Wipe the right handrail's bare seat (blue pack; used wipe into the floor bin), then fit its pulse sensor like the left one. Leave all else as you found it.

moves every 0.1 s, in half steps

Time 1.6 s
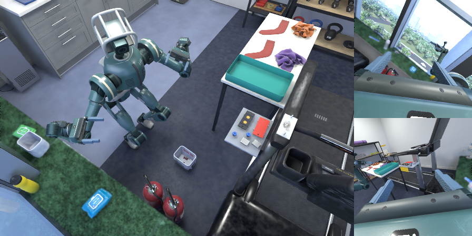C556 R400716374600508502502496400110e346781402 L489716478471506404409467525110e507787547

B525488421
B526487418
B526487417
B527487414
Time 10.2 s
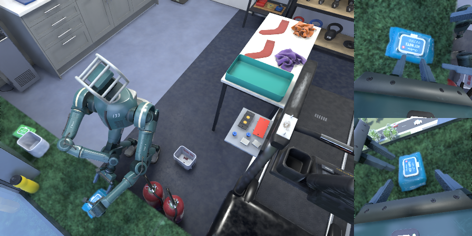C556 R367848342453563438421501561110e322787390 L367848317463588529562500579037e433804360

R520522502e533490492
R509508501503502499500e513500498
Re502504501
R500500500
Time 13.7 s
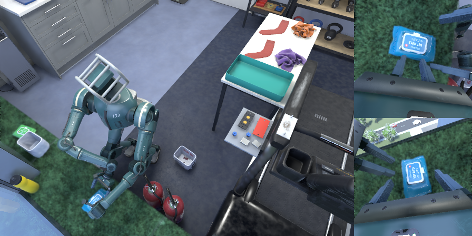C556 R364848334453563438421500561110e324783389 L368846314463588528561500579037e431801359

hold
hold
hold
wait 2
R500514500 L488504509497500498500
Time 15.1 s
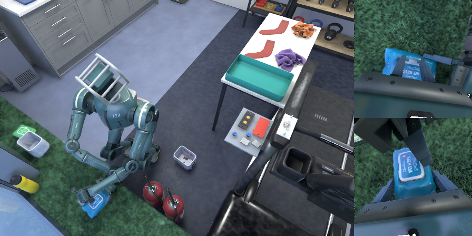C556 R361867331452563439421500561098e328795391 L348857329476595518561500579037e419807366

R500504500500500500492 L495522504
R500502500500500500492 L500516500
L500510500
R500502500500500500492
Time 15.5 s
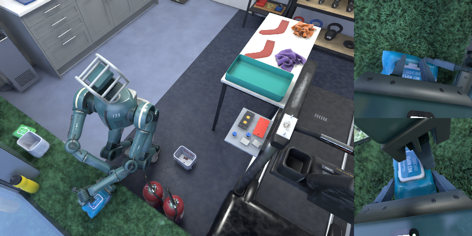C556 R361867331452563438421500561094e328795391 L347861329477596518561500579037e419808367

L500502500
hold
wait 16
R500502500501500498516 L500492500
R500500500 L502480497
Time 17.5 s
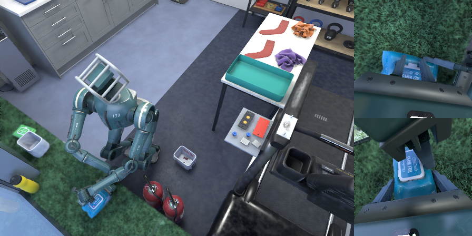C556 R361867331452563439421500561097e328795391 L347860329477596518561500579037e419808366

R502490501 L511464490503500502500
R502476504 L523456481504500505500
R505456508 L544458466508500510500
R506442509 L560468455512500512500
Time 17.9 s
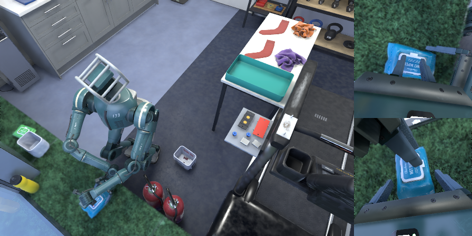C556 R362861332452563439421500561110e327792391 L354851324472594522561500579037e423806363

R508434510 L569472448512500514500
R508436510 L566476449511500513500
R506450509 L551482458508500510500
R503468507 L532488475506500506500
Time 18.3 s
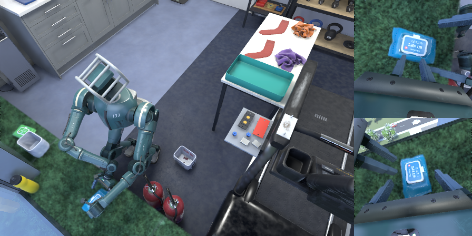C556 R364849334452563439421500561110e324785389 L366847314464589528561500579037e430802360

R501484503 L514494488502500504500
hold
hold
hold
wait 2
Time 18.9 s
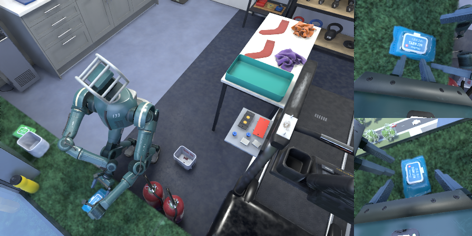C556 R364848334452563439421500562110e324784389 L367846313463588529561500579037e431801359

hold
R499516497 L489506510499500497500
R498532496e509512501 L473512521496500495500
R496554495 L453520535492500490500
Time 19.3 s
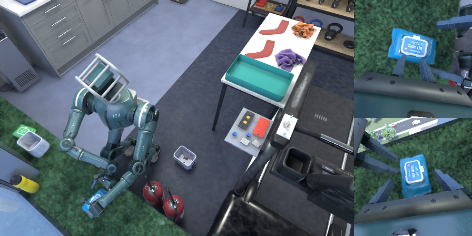C556 R363852333452563439421500562110e325786389 L364848316465590527561500579037e430802360

R497568493 L439526547489500487500e467524520
R494568491 L432530555488500486500
R491554488500500500492 L434532551489500487500
R493536489 L451532538492500490500
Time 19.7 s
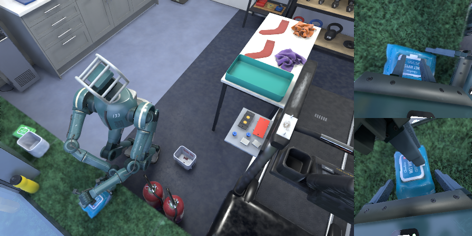C556 R362865331452563439421500562104e328793391 L350855327475595520561500579037e422806364

R495524492 L469532524494500494500
R498510496500498500492 L487528511
R500504500 L496522502
R500500500500500500492 L500516500500500500500
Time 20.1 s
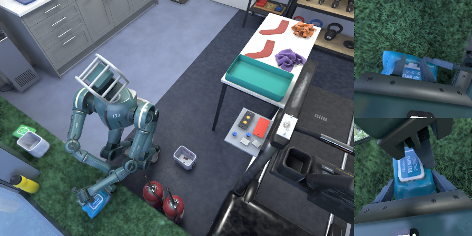C556 R362867330452563439421500561094e328795391 L347860329477596518561500579037e419808366

L500510500
R500500500500500500492
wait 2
L500502500500500500490
L500502500500500500490
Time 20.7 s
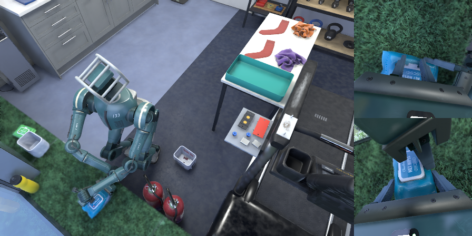C556 R362867330452563439421500561094e328795391 L347861329477596518561500579034e418808366

L500502500500500500490
L501502498500500500490
L501502498500500500490
L499502497500500500490
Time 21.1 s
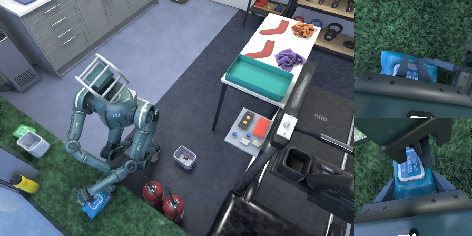C556 R361867330452563438421500561093e328795391 L347861329477596518561500579023e418808366

L499500497500500500490
L499500497500500500490
L501494498
L501484498
L501474498
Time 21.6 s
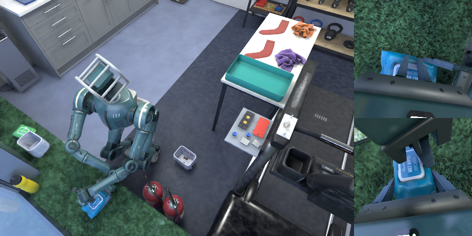C556 R362867330452562438421499561093e328795391 L348860329476595518561500579023e419808366

L502466497500500500500
L504458493504500505500
L507454488509500512500
L512462484514500520500
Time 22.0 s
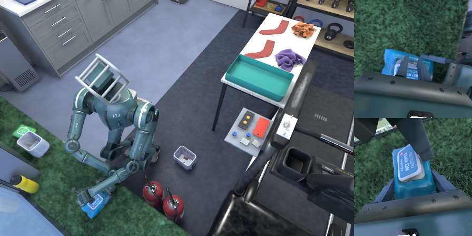C556 R361867330452563438421500561093e328795391 L349852328471593523561500579023e421806364

L517470484519500526500
L520474482521500527500
L524476480520500529500
L523482481515498521500
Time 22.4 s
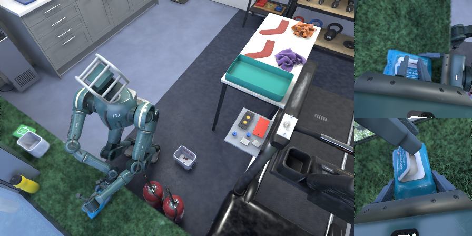C556 R361867330452563439421500561093e328795391 L353846325453580537562500579023e426806363

L516492489509498512500
L509498494504500505510
L505502496500500500509
hold
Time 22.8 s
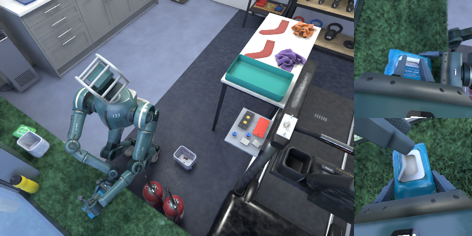C556 R362867330452563439421499561093e328795391 L354845324450578538561500579032e427806362

hold
L500506500498500496500
L496510502494500491500
L499512502489500484500
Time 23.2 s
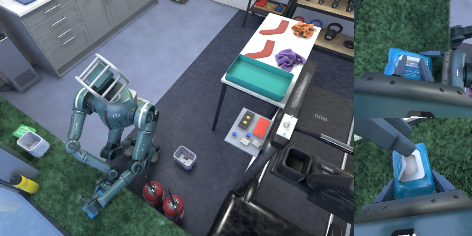C556 R362867330452563439421499561093e328795391 L354847324454581536561500579032e427806362

L508508495485500479500
L523502481485500482500
L544498466490500489500
L556506457495500492500e516492493
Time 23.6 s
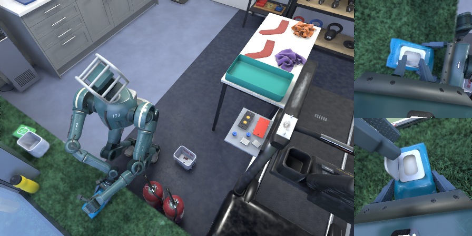C556 R362867330452563439421499561093e328795391 L360847319463588528561500579032e428804361

L553514459498500496500
L531512476495500492497
L500500500490500489500
L470490522485500482500
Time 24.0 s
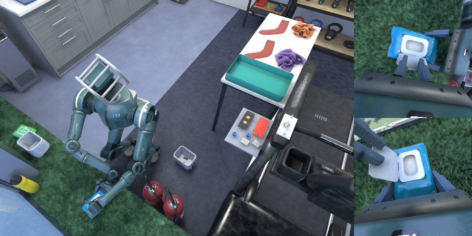C556 R362867330452563439421499561093e328795391 L364848316469592524561500579029e430803360

L458490531480500476500
L458492531479500473500
L468492525485500479500
L479494515489500487500
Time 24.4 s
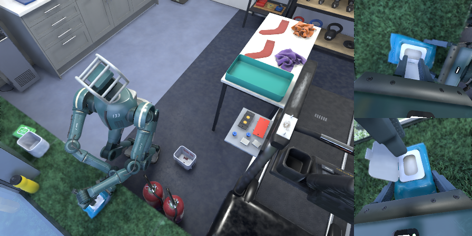C556 R362867330452563439421499561093e328795391 L357847322484598513561500579029e424802361

hold
hold
L500500500
hold
hold
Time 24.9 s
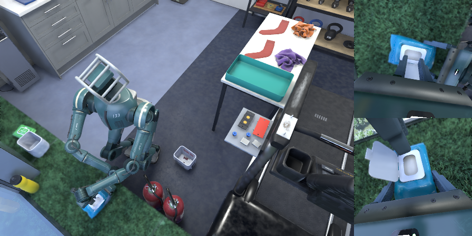C556 R362867330452563439421499561093e328795391 L356847322486599511561500579029e423802362

L499510502504500505503
L499522502506500509500
L502538501511500513500
L502548501513500517500
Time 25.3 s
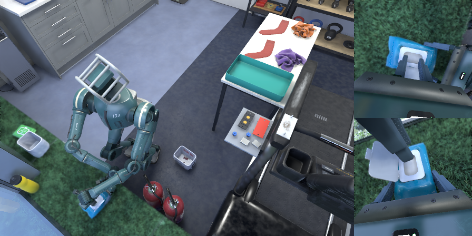C556 R362867330452563439421499561093e328795391 L356852323479596516561500579030e424804362

L502552501512500514500
L499548502508500510500
L499538502
L500528500
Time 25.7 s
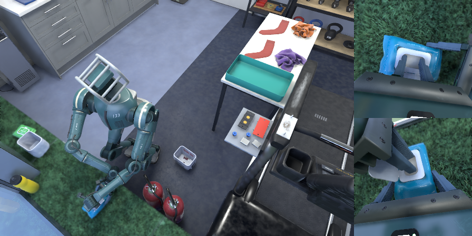C556 R362867330452563439421499561093e328795391 L356862323473594521561500579032e424807364

L500516500
L499508502
hold
L500504500
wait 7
L502502501
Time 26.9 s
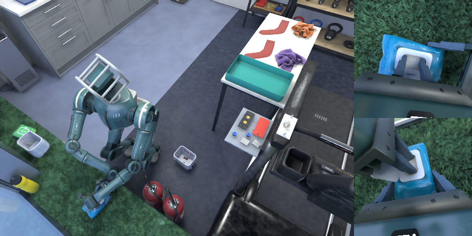C556 R362867330452563439421499561093e328795391 L356863323473594521561500579032e423808364

L502500501500500500490
R500500500 L499502502500500500490
L499502502500500500490
L500502500500500500490
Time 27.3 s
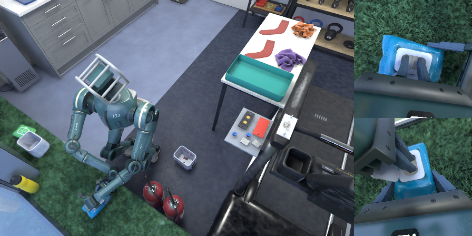C556 R362867330452563439421499561093e328795391 L356863323473594521561500579022e424808364

L502502501500500500490
L500500500500500500490
L500502500500500500494
L500502500500500500494
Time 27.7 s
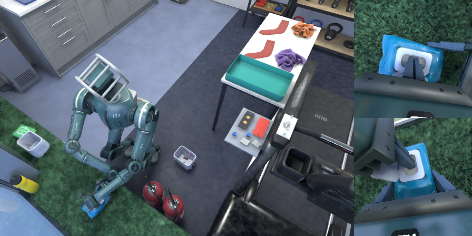C556 R362867330452563439421499561093e328795391 L356863323473594520561500579002e424808364

hold
L500502500500500500495
hold
hold
L500500500
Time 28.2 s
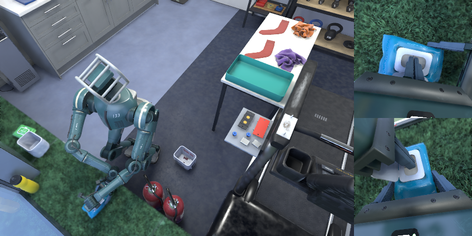C556 R362867330452563439421500561093e328795391 L356863323473594520561501579002e424808364

L500490500
L500480500
L500474500
L500474500
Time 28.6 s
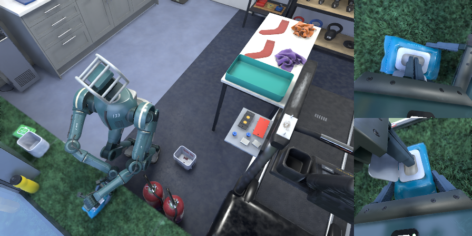C556 R361867330452563439421500561093e328795391 L356859323473594520561501579002e425807364

L500484500
L500494500
hold
hold
L500490500
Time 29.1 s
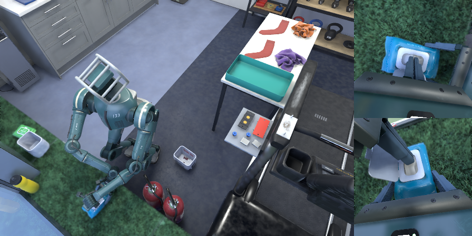C556 R361867330452563439421500561093e328795391 L356857323473594521561500579002e425807363

L500476500
L499452497502500501500e500490496
L501432498503500502500
L501414498506500506500
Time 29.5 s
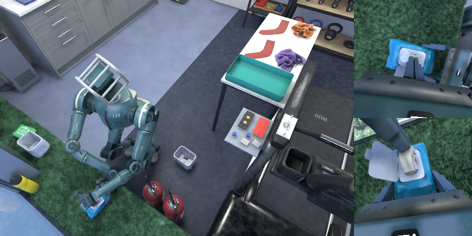C556 R361867330452563439421500561093e328795391 L356846323471593522561500579002e426805362

R500500500498500499517 L505402496510500511500
L510400495511496513500
R500498500 L516404493509490512500
R502490501 L525414489507482511500
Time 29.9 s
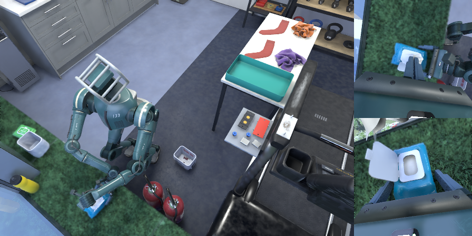C556 R362867331452563438421500561110e328795391 L358825321462589526557501582002e430798358

R503480499 L532430486506472509500e536500494
R503468490503500499500 L538440483505466508500
R501458479503500499492 L541444483503462507500
R491460473501500498500 L542446481503462507500e557496495
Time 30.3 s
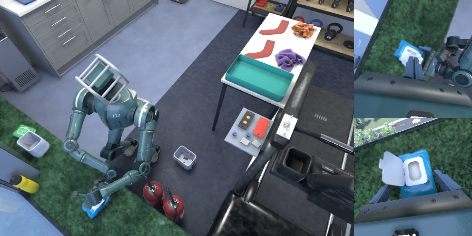C556 R362860328453564439421500561102e327791390 L367812318451586517535501594002e438799357

R477470477501500498492 L542446481503462507500e557490495
R457478493500500500492 L542448481501462505500
R444484511500500500492 L542450485501460505500
R437496523500500500492 L536456494500460504500
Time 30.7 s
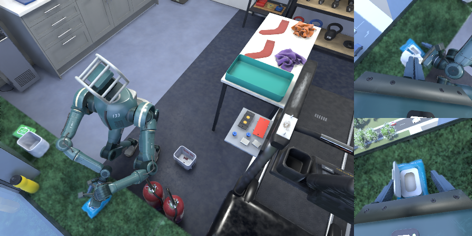C556 R352856327453564439421500561087e319787391 L376800315445583503507500600002e449797356

R442506526500500500492e449486511 L533464504500462504500
R455522524500500500492 L529470513498462503500
R471532517500500500492 L527476517498462503500
R485538510500502500492 L526476518498460503500
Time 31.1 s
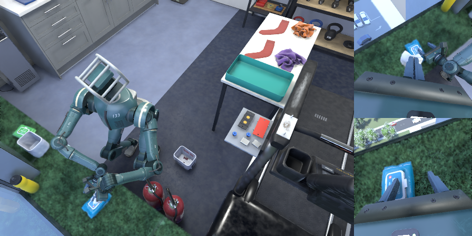C556 R344859331453564439421501561071e311786393 L382794318444582486478502598002e457799358

R493538503 L528474519498460503500
R500542504 L529476518497462501500e537490504
L527478517499462502500e538482502
R501520510 L527478517499462502500e534480502
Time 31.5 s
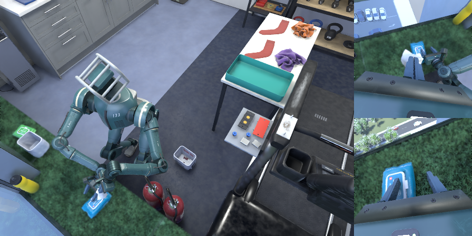C556 R344860331454561436421505562070e311788393 L388789322449580469451503587002e465798359

R499498513512498503510 L529478518499460502500e537474501
R491472518512492503500 L529478518498460503500e531468500
R480446525508484502500 L531474519496462502500e535460500
R459442541506476501500 L530472520496462502500e535450500
